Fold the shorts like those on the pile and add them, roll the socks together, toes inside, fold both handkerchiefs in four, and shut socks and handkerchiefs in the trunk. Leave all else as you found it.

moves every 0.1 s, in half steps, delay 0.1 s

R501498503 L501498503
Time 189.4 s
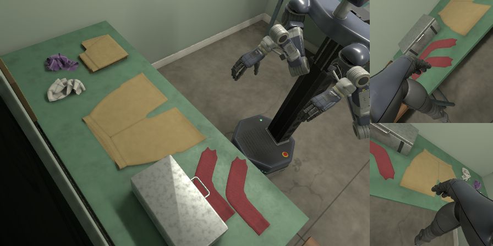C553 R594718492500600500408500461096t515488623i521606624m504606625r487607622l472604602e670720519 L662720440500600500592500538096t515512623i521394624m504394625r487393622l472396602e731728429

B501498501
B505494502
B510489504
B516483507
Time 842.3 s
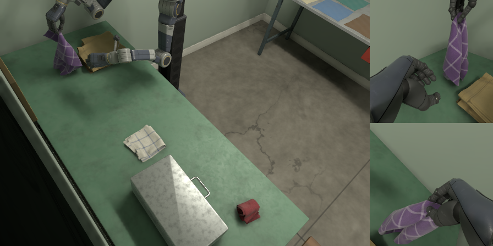C553 R349728564496600495442493419000t515549620i521557625m504556624r487552622l472554609e379737637 L396755540462576553592524532025t514473624i521433625m504433625r487433622l472431610e488763566

R509458495497500501500 L511484490522480499500
R511458496497500503500 L510482489522480499500
R512458497 L507482490522480499500
R514456498497500503500 L507484490522480499500
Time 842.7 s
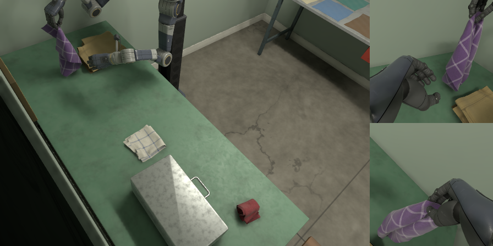C553 R351719562495600492442491419000t515549620i521557625m504556624r487552622l472554609e377732633 L398751538454566559586516548025t514473624i521433625m504433625r487433622l472431610e489764568

R515458500 L506484487522480499500
R517458501497500503500e489474490 L506484487520480500500
R520458500 L505484489520480500500
R519462502497500501500 L504484491521480498500
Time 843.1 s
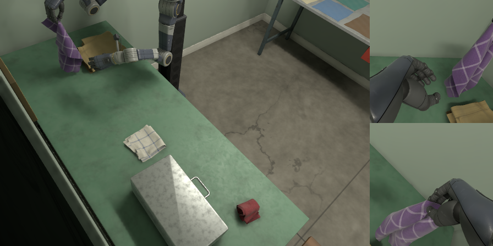C553 R354710561493599490442488419000t515549620i521557625m504556624r487552622l472554609e375727630 L398747535445556562577507563025t514473624i521433625m504433625r487433622l472431610e489764569

R513476501 L503490495513488500500
hold
hold
hold
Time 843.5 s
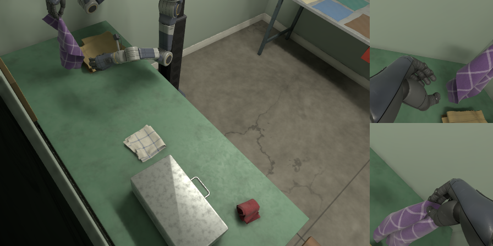C553 R356705561492599489442487419000t515549620i521557625m504556624r487552622l472554609e374723628 L398745534439550562571500570025t514473624i521433625m504433625r487433622l472431610e490764570

hold
hold
L501498503
R501500503
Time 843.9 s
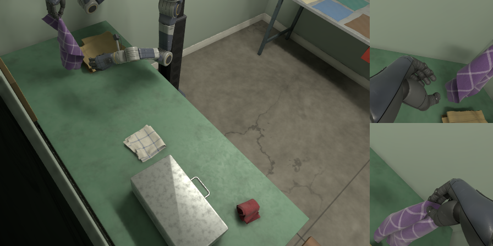C553 R356705561493599489442487419000t515549620i521557625m504556624r487552622l472554609e374723628 L398745534439550562571500570025t514473624i521433625m504433625r487433622l472431610e490764570

L501498503
hold
hold
hold
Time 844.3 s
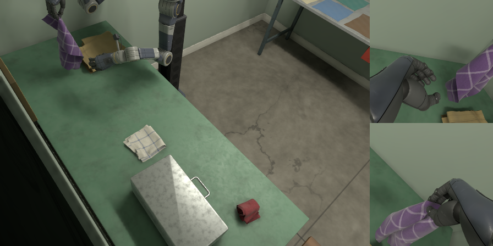C553 R356705561493599489442487419000t515549620i521557625m504556624r487552622l472554609e374723628 L398745534439550562571500570025t514473624i521433625m504433625r487433622l472431610e490764570

E506500
E526497
E549494
E560492
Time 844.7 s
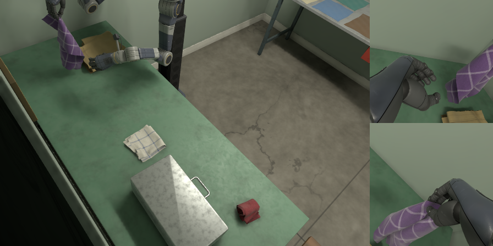C553 R356705561493599489442487419000t515549620i521557625m504556624r487552622l472554609e374723628 L398745534439550562571500570025t514473624i521433625m504433625r487433622l472431610e490764570

E549493
hold
R502498504
hold
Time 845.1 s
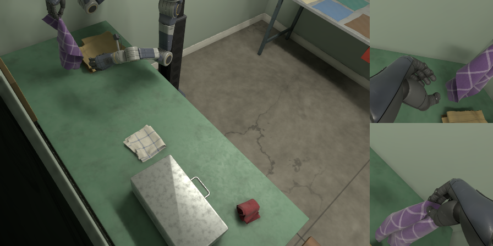C553 R356705561493599489442487419000t515549620i521557625m504556624r487552622l472554609e374723628 L398745534439550562571500570025t514473624i521433625m504433625r487433622l472431610e490764570

hold
hold
hold
hold
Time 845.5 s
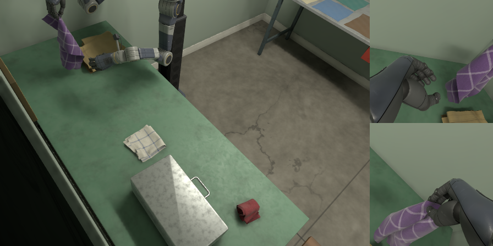C553 R356705561493599489442487419000t515549620i521557625m504556624r487552622l472554609e374723628 L398745534439550562571500570025t514473624i521433625m504433625r487433622l472431610e490764570

hold
hold
hold
hold
